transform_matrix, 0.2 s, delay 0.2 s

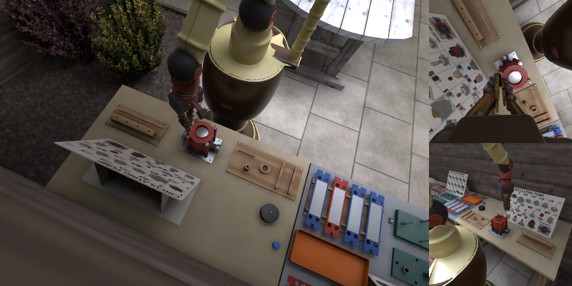R 462 -67 1019, 1 1 -100, -89 45 0, 4. Base. Camera 827 124 1756, -41 -9 -91, -39 92 8
matrix: -0.447 -0.895 0.007 0.462 -0.895 0.447 0.009 -0.067 -0.011 -0.002 -1.000 1.019; gripper: 0.004
base: 0.000 0.000 0.000

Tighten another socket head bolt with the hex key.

matrix: -0.953 -0.304 0.011 0.459 -0.304 0.953 0.000 -0.064 -0.011 -0.003 -1.000 1.018; gripper: 0.000
